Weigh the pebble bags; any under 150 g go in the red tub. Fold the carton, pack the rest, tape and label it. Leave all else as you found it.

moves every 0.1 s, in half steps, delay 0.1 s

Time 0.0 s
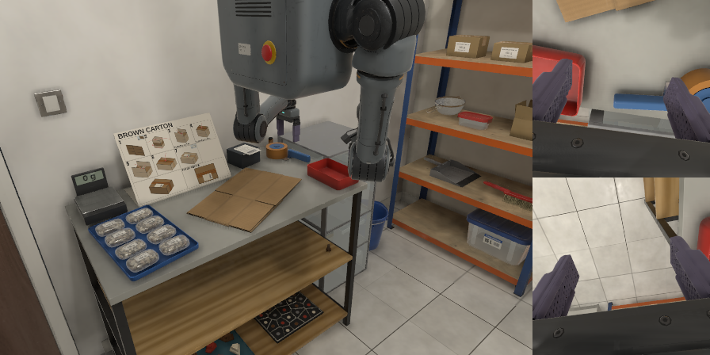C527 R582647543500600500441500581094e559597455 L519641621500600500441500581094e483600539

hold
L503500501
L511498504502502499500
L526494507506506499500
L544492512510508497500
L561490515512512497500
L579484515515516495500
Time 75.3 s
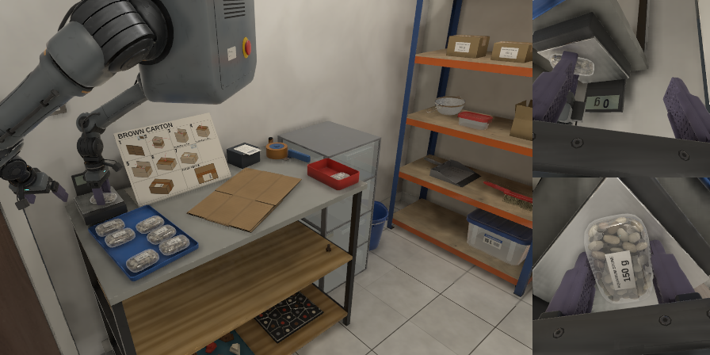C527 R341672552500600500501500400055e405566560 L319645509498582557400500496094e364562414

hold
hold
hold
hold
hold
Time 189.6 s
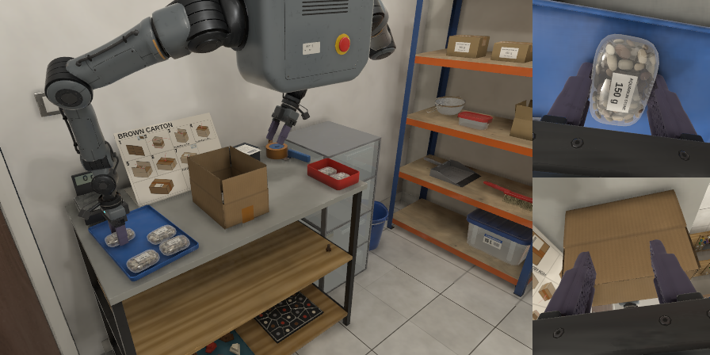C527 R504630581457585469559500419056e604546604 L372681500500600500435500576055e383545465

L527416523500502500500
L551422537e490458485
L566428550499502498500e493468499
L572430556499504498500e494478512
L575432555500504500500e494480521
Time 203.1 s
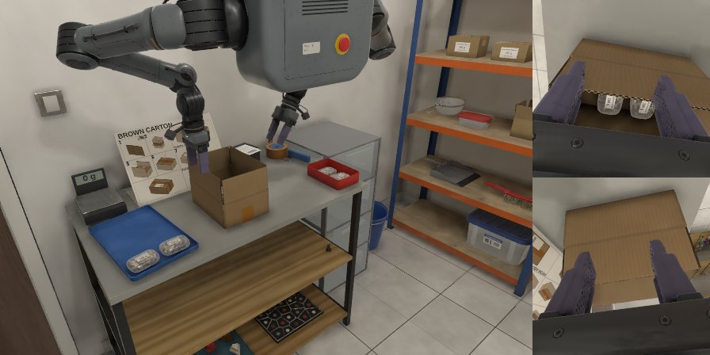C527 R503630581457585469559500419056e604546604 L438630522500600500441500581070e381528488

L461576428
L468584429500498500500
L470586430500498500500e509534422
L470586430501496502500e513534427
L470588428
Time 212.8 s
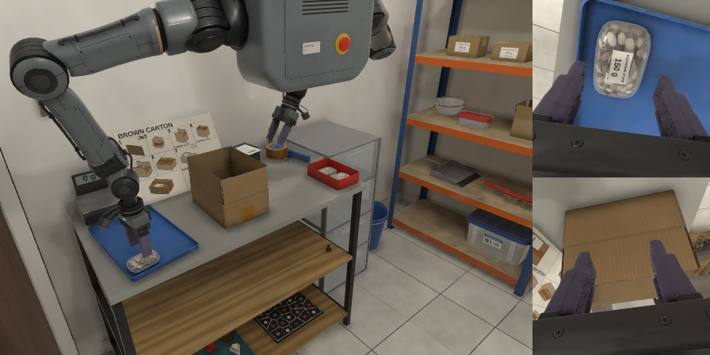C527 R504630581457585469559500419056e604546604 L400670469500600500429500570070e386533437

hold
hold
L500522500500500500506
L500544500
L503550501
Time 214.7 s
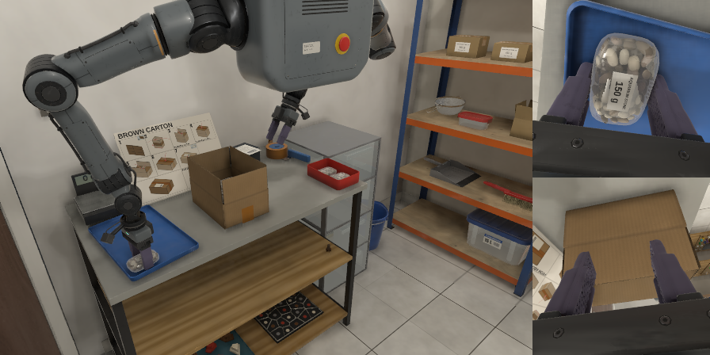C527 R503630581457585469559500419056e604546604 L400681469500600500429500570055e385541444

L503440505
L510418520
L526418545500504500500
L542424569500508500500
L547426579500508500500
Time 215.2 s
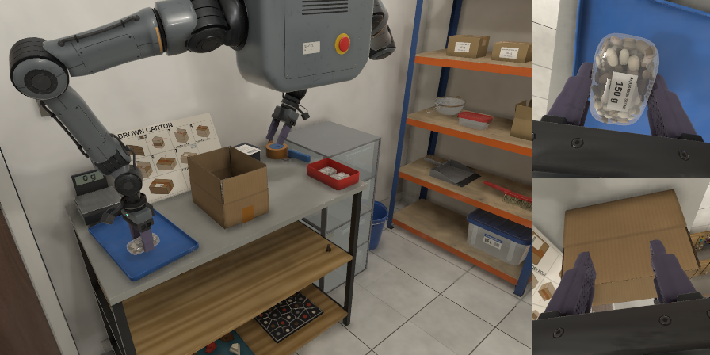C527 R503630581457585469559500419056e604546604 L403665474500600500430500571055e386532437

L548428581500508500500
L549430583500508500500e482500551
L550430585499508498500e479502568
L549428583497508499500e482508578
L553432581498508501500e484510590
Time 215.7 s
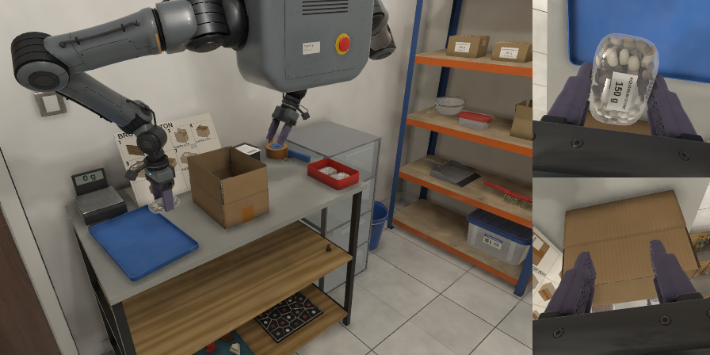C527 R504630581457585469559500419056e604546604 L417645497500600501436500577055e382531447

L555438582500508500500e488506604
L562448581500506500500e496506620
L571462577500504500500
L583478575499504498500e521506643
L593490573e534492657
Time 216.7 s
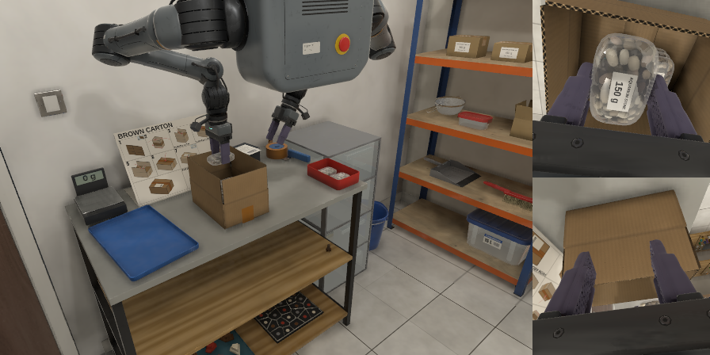C527 R503630581457585469559500419056e604546604 L459629539500600500441500581055e396531518

L543556530e545544534
L524576517
L509590509
L501598502
L499602498
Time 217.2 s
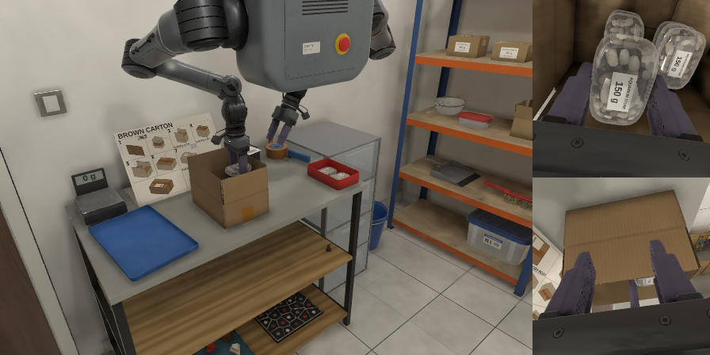C527 R504630581457585469559500419056e604546604 L470646547500600499441501581055e408543526

L499588498
L497560499
L496532500
L497512499
hold
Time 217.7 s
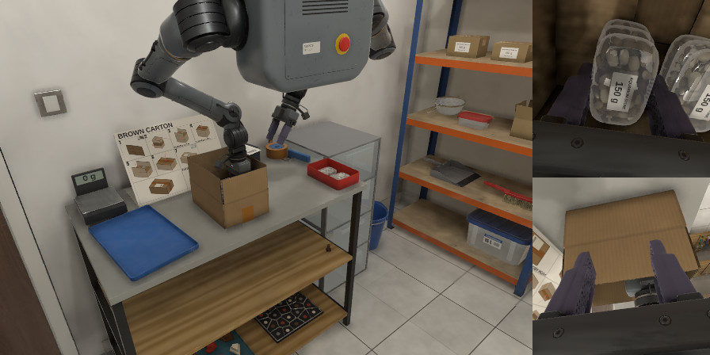C527 R503630581457585469559500419056e604546604 L470666547500600500441500581055e412555524

hold
hold
hold
L500500500500500500515
hold
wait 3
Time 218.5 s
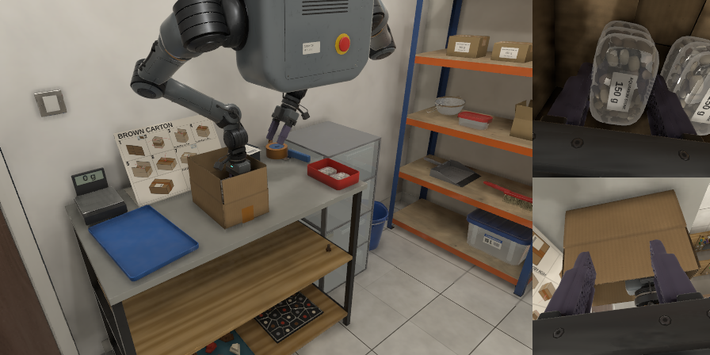C527 R503630581457585469559500419056e604546604 L470667547500600500441500581062e412555523

hold
L500492500
L500450500
L498406501
R496498497 L495390503e474438510
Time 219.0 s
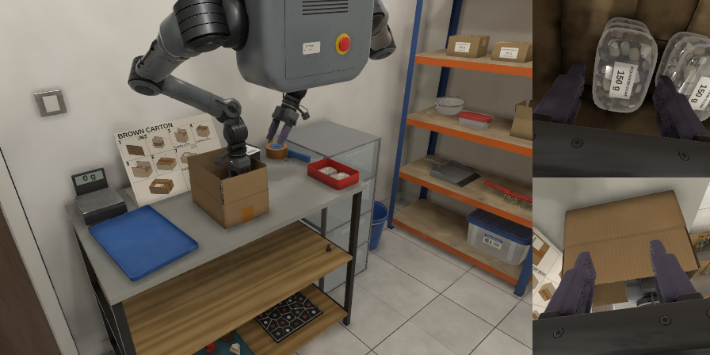C527 R504630581457585469559500419056e604546604 L470659547500600500441500581070e411553524

R494498487502500499500 L494396505e477436511
R487496464505500496500 L484414512500500500500e474446501
R478492442505500493500 L471434518501500497500e471452490
R469488422506500490500 L460450524501500497500
R464486408507500488500 L455462531501500497500
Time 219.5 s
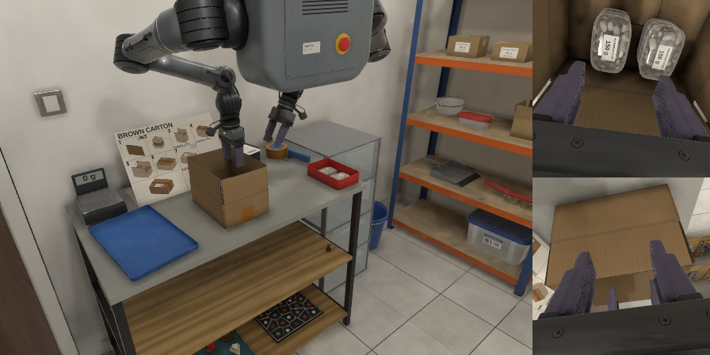C527 R500628571461587472559500419056e599549605 L465635550501600501441500581070e403538524

R461488401509500487500e391532517 L449470533503500496500
R457490398511500486500 L447476537503500496500
R451498404511500486500 L444484545503500496500
R446508406510500484500e327520486 L443494552503500496500
R440516409510500484500e303478480 L440502556503500496500
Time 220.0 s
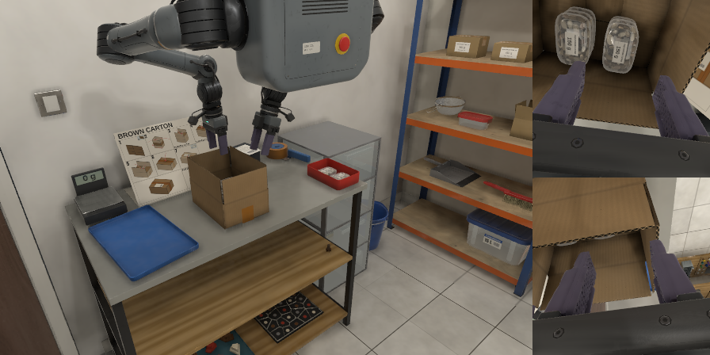C527 R488626544472594480559500419056e567558607 L451628561505600504442500581070e395530517

R443518419511500486500e310450470 L445504556503500496500
R466512452506500490500e385462473 L466502534503500496500
Re463484489 L490502512
hold
hold
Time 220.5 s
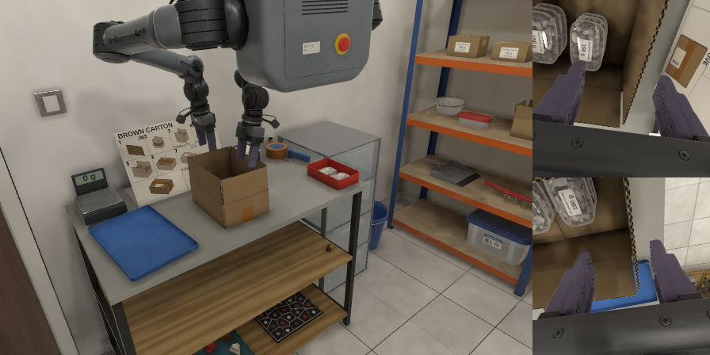C527 R478629531481597486558500419056e531551602 L441629570508600505442500581070e394529515

hold
R499500498
hold
L499500498
hold
hold
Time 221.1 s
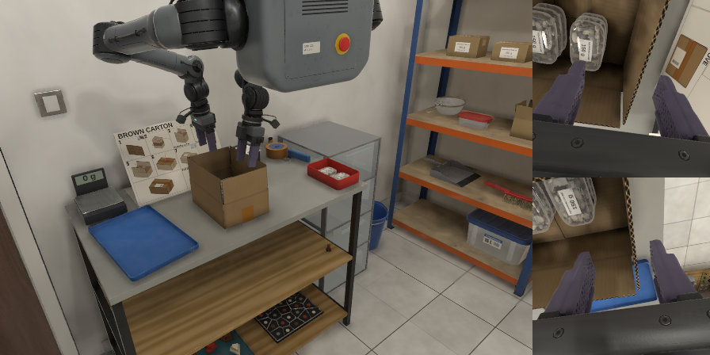C527 R478629530480597486559500419056e531551602 L441629570507600505442500581070e394529515

hold
R508534507 L494526492501500497524
R511568514501500502500 L489548483505500496500
R509570518503500507500 L498546472505500496500
R500556522510500511500 L506530466505500496500
R492532529515500513500 L520518459e489510477
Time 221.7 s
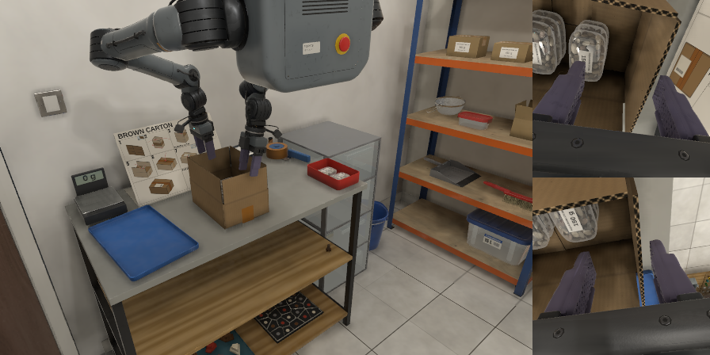C527 R479640533478597487559502419056e537557602 L440637566510599507442500581070e392534511

R485510525521500516500 L533514449e492506484
R478506533534500524500 L534514455499500498500
R473514535542500531500e483500493 L528518462
R475530532544500532500e460488491 L524520471
R480538527542500531500e431476478 L521522474
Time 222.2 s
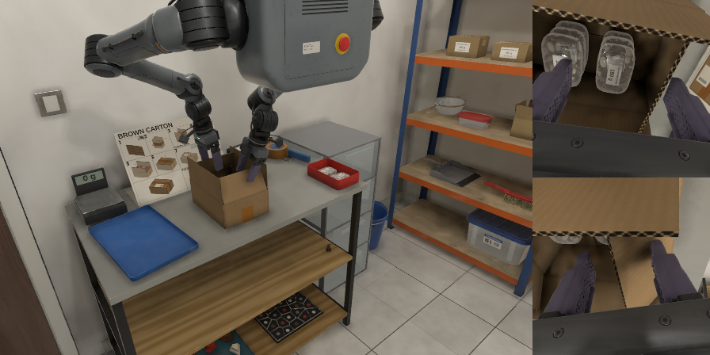C527 R475646541460591510556533424057e538559601 L446641555511599509441499581094e390537506

R487532520528502522500e431476476 L521532474
R493520512514502511500 L521544474
L516550479
L513548485
R496502506503500501500 L507530492
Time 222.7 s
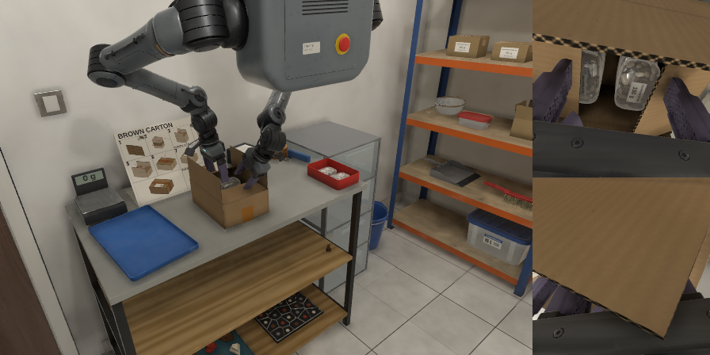C527 R473652544447580529548556433057e526555596 L451651549511599509442499581094e392543505

hold
L502502499
R498502505
L502504499
R498498505 L502516499
R499492507500500500500 L502528499
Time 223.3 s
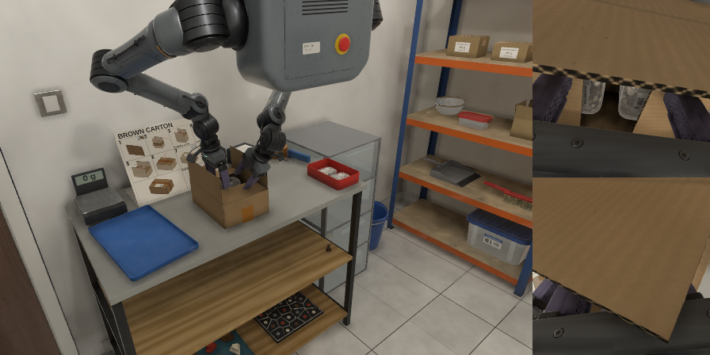C527 R472652544447580529548557433057e525555596 L452655548511599509442499581094e393546505

R505480515491500495500 L501522502
R508468521481498489500 L501510502
R505460538467496483500e576464556
R501452553456496477500e575440559
R496432569455498475500e564422554
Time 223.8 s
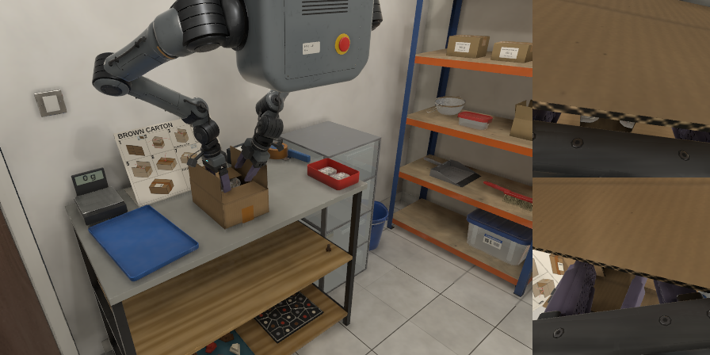C527 R473646549453587516553542426056e537551605 L452658547511599508442500581094e394548505

R491422573459498480500e558418545
R499438585465498488500e566432535
R510468590470498492500
R512504581477500498500
R507534561487500500500
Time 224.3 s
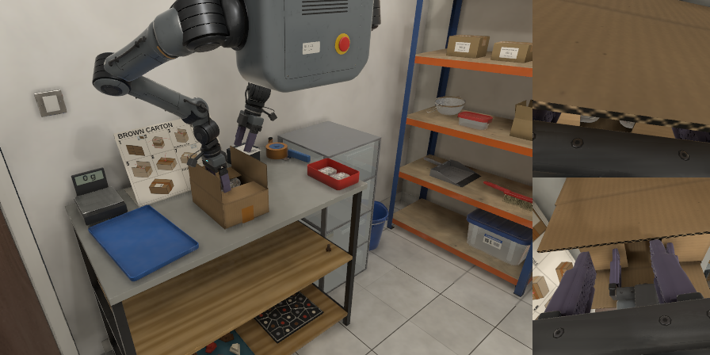C527 R473630571467593482559505419056e555533616 L452658547511599508442500581094e394548505

R489550523494500501500
R466550490
R449542464
R441534455e429528477
R438542454502500499500
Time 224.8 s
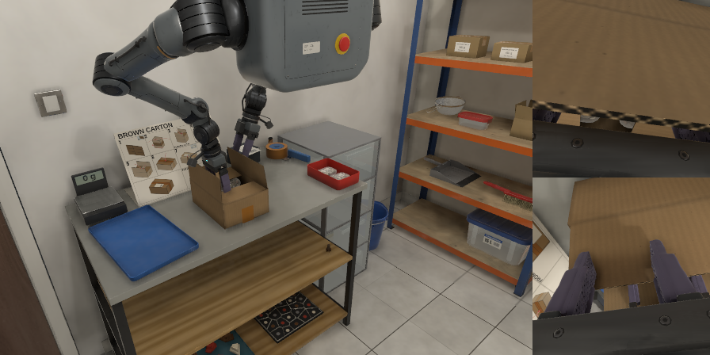C527 R468642576467591476559500419056e552541614 L452659547511599508442500581094e394548505

R445558460503500496500 L501498502
R463560474509500487500 L499476498
R478552486515500480500 L495448494e480466492
R488536493514498482500 L486420485503500496500e468448475
R494522496510498488500 L478402477504500494500
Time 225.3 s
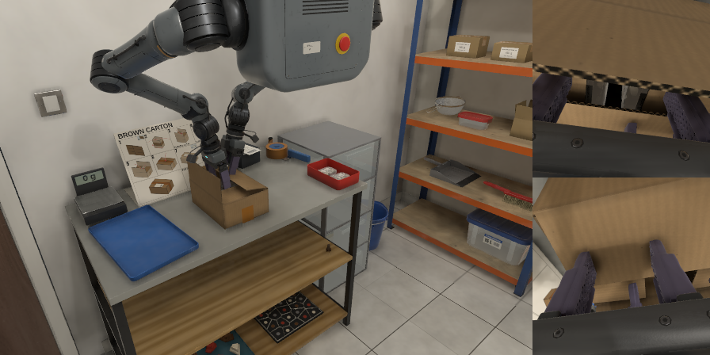C527 R457655568477596483558500419056e532548604 L452653547511599508442500581094e392545504

R495512498 L472398469505500493500
L462408463506500490500
L439446447507500488500
L425486436507500488500
L450502456505500493500
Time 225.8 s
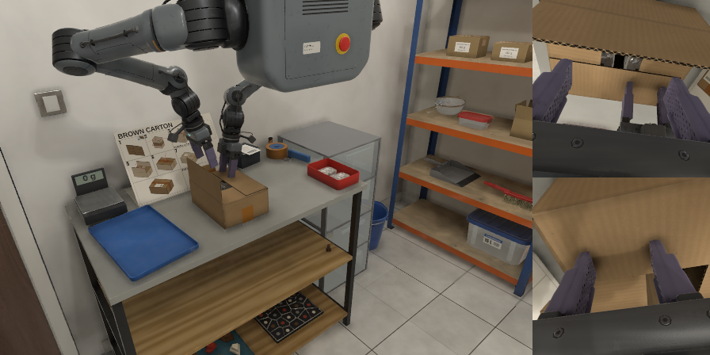C527 R457657568482598487559500419056e527548601 L442630537519597514442500581094e380530480

L481500485
L497500499
hold
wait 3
L496498497
Le499492503
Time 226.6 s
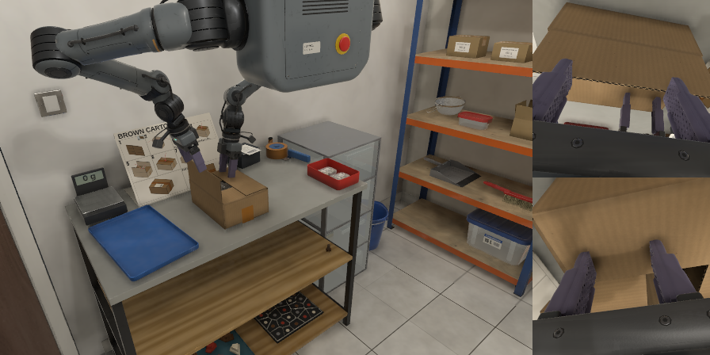C527 R457657568482598487559500419056e527548601 L436630532522596516442500581094e379529468

L497500499
hold
hold
L503532501
L510558506
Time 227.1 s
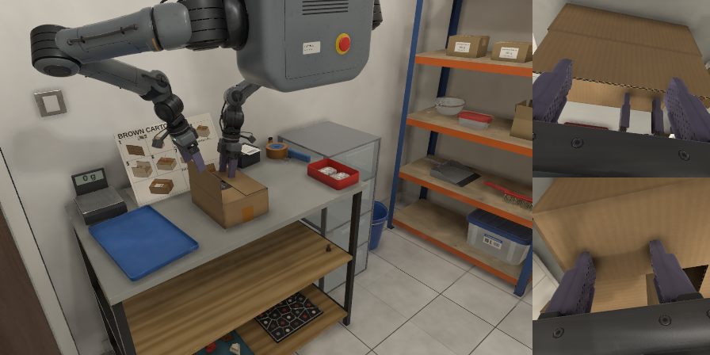C527 R457657568482598487559500419056e527548601 L435630532522596516442500581094e379528468

L530546521498500501500
L548522535497500504500
L558520537496500506500
L564530527495500509500e528532595
L565536511492500511500
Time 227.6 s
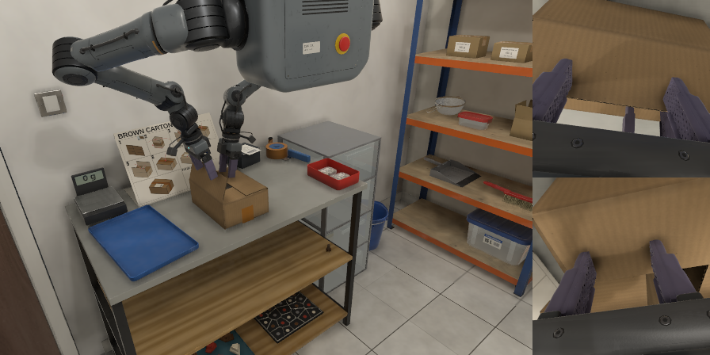C527 R457657568483598487559500419056e527548601 L445641538520597514441500581094e382537484

L565538491488502512500
L565538482485502516500
L559534485485500520500
L552532493488500517500
L540534501491500509500
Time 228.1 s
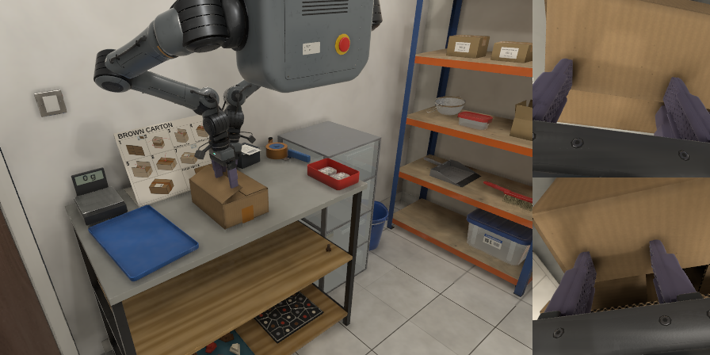C527 R457657568483598487559500419056e526548601 L461650538505600504441499581093e396547510

L521532503494500505500
L510528502
L504516500
hold
hold
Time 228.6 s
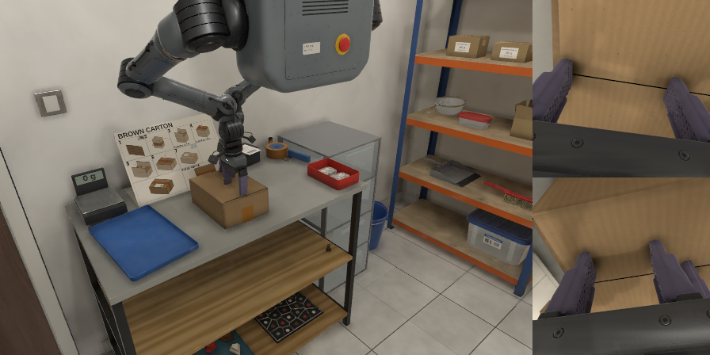C527 R457657568482598487559500419056e527548601 L467657539499600500441500581094e405554517

R519474517501496502514
R545442543504488500500e544446545
R564446573511470499500e552436548
R574474589517454498500e550440540 L499504498
R581488599521446498500e550444534
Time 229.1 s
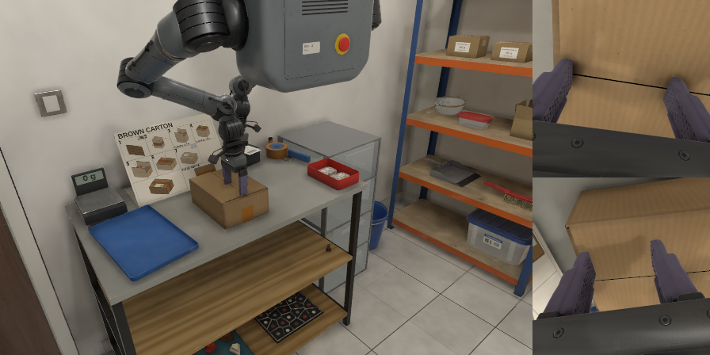C527 R465648577484598489568503427065e534540608 L467657539500600500441500581094e405553517

R578490602521444498500e550446529
R578492602521446497500e563468525
R577494600521446497500e575482522
R577498600521446498500e581492516
R574502602521446498500e585504510
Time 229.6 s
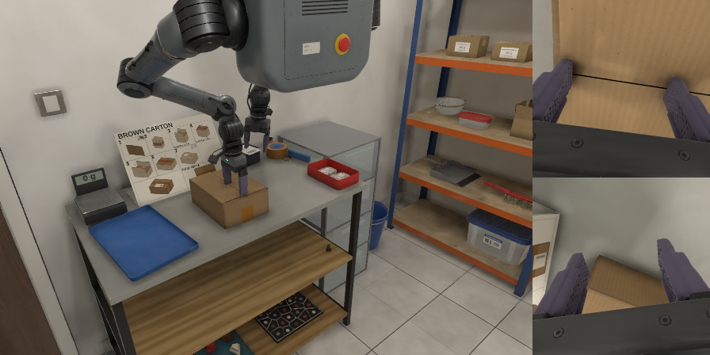C527 R487645605488599502595512472070e551528616 L467657539500600500441500581094e405553517

R573510600521446498500e580504505
R571516601521448498500e572506501
R568520603521450498500e567514496
R567526601519450498500e561518493
R565532602519450498500e551522491
